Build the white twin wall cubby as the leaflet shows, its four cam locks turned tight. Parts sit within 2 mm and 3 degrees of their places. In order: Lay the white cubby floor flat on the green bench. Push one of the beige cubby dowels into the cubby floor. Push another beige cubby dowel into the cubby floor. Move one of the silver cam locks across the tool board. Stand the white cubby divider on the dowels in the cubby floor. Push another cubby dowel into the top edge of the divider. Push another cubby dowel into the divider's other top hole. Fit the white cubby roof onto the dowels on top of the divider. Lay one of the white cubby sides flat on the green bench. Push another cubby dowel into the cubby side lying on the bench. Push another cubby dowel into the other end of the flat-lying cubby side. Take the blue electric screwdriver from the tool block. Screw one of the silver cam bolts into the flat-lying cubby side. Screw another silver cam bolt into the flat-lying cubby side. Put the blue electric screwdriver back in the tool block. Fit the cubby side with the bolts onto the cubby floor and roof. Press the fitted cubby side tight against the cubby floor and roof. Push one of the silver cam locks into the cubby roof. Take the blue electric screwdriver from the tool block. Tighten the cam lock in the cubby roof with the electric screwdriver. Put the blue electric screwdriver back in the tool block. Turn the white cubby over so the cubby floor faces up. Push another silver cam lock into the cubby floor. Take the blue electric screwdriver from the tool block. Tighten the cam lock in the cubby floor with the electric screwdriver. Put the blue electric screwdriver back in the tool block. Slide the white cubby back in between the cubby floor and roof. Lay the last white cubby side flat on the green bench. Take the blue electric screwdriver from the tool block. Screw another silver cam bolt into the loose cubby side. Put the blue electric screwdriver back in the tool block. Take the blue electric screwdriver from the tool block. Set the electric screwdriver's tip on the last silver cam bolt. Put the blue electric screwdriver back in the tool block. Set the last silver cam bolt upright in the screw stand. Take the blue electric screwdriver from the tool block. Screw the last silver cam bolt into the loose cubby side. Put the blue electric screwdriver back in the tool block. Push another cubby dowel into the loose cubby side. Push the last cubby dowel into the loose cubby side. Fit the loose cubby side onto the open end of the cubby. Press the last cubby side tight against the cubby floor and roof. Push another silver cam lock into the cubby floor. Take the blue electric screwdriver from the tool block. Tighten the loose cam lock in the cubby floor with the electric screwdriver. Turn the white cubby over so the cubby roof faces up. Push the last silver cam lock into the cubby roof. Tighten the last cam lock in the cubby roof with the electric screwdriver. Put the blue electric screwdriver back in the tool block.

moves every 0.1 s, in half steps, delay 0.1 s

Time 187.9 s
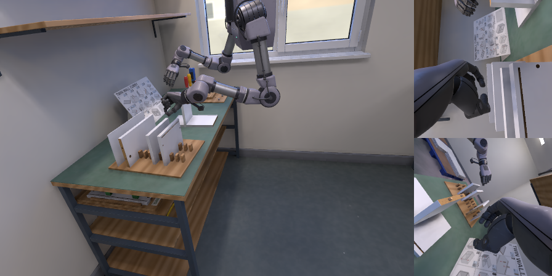C528 R428592628468591474497472404038t515520624i523573626m505572625r487573622l467572609e518577666 L435597510421557478540521411006t516469608i522438610m505457574r489460566l473462559e560587505

R463494526505524472500t501514497i499491498m500496499
R472494521505518478500t500502500i500499500m500499500
R485496509503508488500
Rm500501500
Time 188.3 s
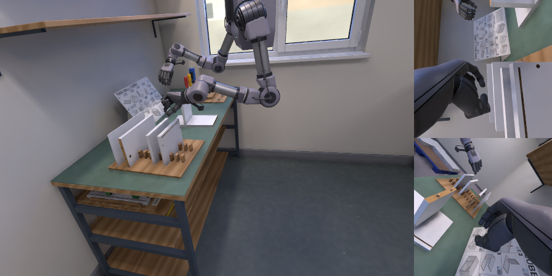C528 R422591632479596480481476405029t515525624i522569625m505570625r487571622l467572609e510576664 L435597510421557478540521411006t516469608i522438610m505457574r489460566l473462559e560587505

Rm500501500
hold
B500503501
B499509503
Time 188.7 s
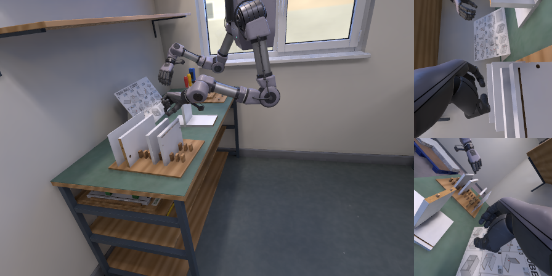C528 R423591632480596481481477405033t515523624i523571625m505571625r487571622l467572609e510576663 L435597510421557478540521411006t516469608i522438610m505457574r489460566l473462559e560587505

B498519507
B496528511
B495538515
B494546517
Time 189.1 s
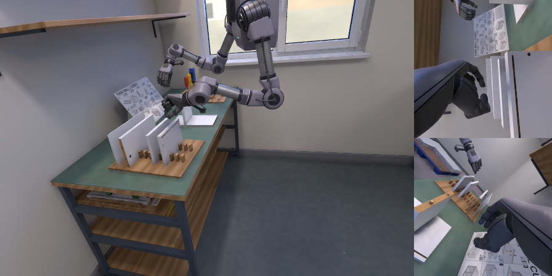C528 R423591617480596480484477404033t515523624i523571625m505571625r487571622l467572609e509576651 L439597495422557476543521412006t516469608i522438610m505457574r489460566l473462559e564588494

B493552520
B491559523
B490563525
B490567526
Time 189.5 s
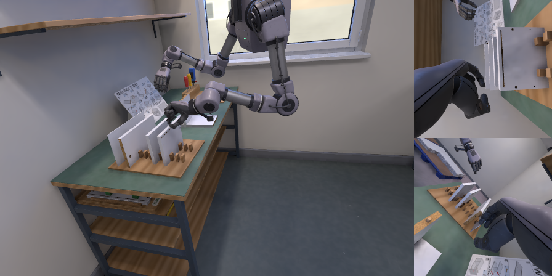C528 R424591584482596479490477403033t515523624i523571625m505571625r487571622l467572609e508576623 L448597464423557471548521415006t516469608i522438610m505457574r489460566l473462559e573587470

B490569527
B490569527
B490568526
B490564525
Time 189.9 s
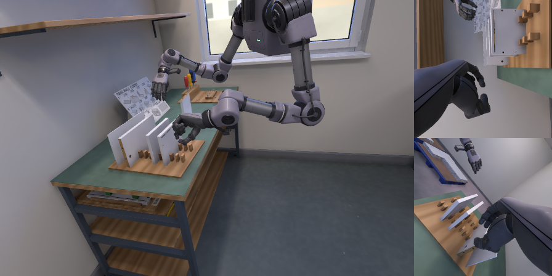C528 R429591543483596477498477403033t515523624i523571625m505571625r487571622l467572609e510576590 L463597425426557465555521419006t516469608i522438610m505457574r489460566l473462559e587587442

B491560523
B492556522
B493549519
B494543517
